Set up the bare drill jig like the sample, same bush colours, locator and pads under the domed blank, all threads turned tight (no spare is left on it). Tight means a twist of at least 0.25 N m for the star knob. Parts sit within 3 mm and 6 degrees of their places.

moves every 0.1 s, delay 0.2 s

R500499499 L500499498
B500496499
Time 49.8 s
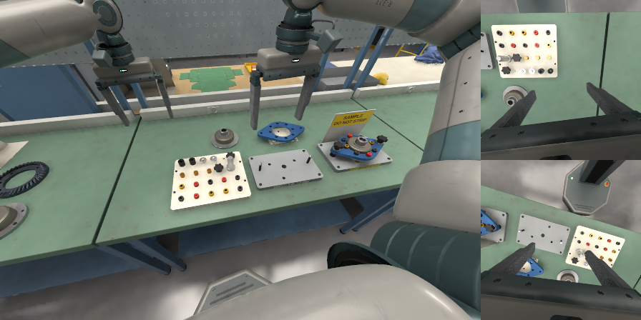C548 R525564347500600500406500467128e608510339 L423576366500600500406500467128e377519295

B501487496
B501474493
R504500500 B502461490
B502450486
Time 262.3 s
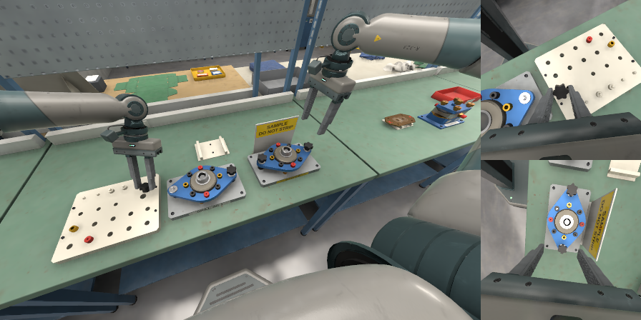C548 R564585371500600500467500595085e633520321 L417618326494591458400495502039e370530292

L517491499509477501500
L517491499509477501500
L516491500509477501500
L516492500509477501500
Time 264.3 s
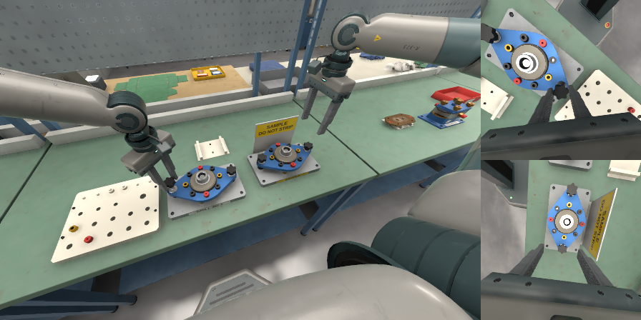C548 R564585372500600500467500595085e633520321 L439612327500600500459500409039e373508286

hold
L499503498
L499506497
L499508497500500501500
L499506498
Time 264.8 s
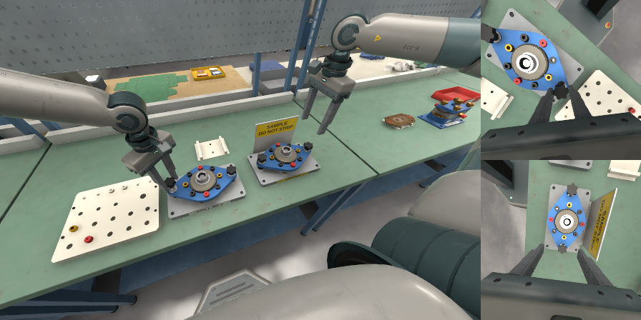C548 R564585372500600500467500595085e633520321 L439612327500600500459501409039e373509287

L500505499
L500504499
hold
hold
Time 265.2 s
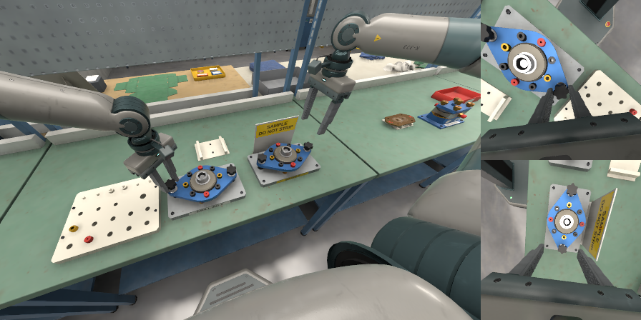C548 R564585372500600500467500595085e633520322 L439614327499600500459500409039e374509288

L500502499
hold
hold
L500500499500523499500e498504500
L500500499500546499500
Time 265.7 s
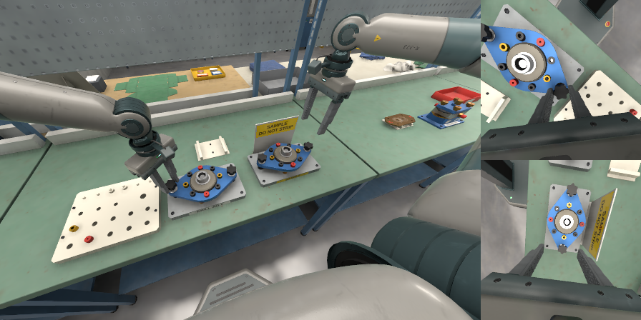C548 R564585372500600500467500595085e633520322 L439615327499600500459500409039e374510288

L500500499500565499500
L500500499500571500500e493514501
L500500499500572500500
L500500499500572500500e494512501
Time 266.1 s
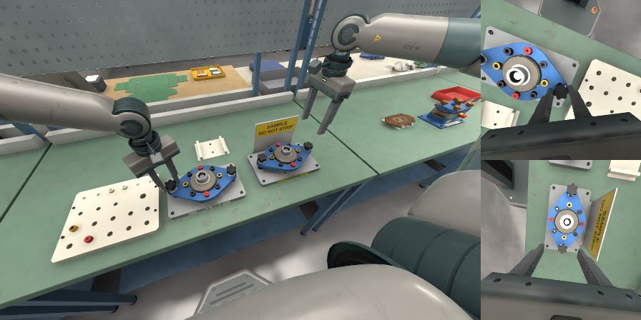C548 R564585372500600500467500595085e633520322 L439615327499600500420500440039e372513288

L500500499500572500500
L500500499500572500500e495512501
L500500499500572500500
L499500499500572500500e496511501
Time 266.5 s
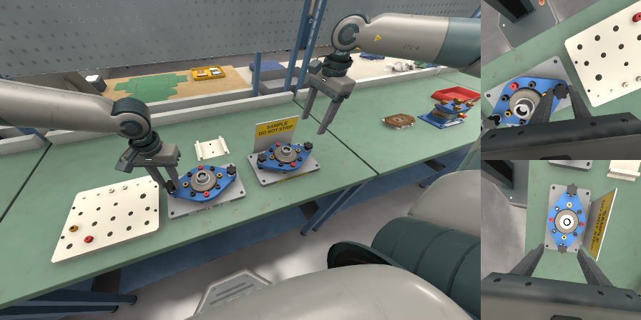C548 R564585372500600500467500595085e633520322 L440615327500600501400499508039e371516288

L499500499500572500500
L499500499500572500500e497510501
L499500499500572500500
L499500499500572500500e498509501
